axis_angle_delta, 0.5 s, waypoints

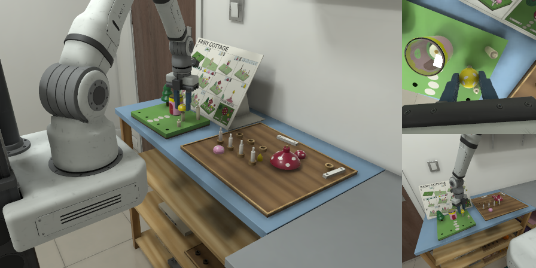R 510 285 883, 1 1 -100, 46 -89 0, 35. Base. Camera -125 -709 1342, 53 73 -44, 81 -58 1

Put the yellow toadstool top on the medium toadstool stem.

position: -0.1 -0.1 -0.8; gripper: 0.0
base: 0.0 0.0 0.0
